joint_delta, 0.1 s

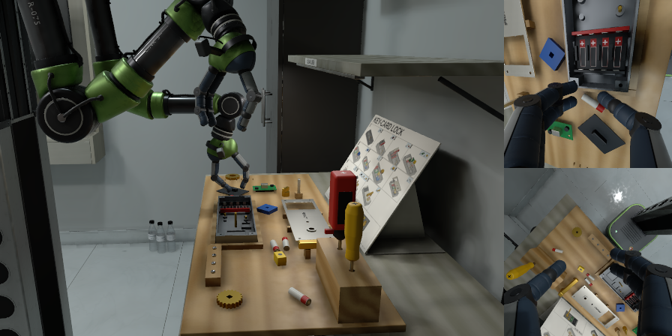R joints -2 3 132 -33 -105 -162, 431 -289 341, -14 -16 -98, -79 62 1, 60, tips 0 -39 146, 12 38 146, -12 38 146. L joints -10 -1 92 4 -112 3, 453 140 77, 31 -10 -94, -94 11 -32, 27, tips 0 22 145, 12 -22 146, -12 -22 146. Torso joints 827. Base. Camera 438 -1057 465, 5 96 -27, 100 -6 0

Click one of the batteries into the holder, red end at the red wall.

R500500499500500500501t500500499i500501500m500500500 L577517467658506722491t500498500i500501500m500501500 B500500500
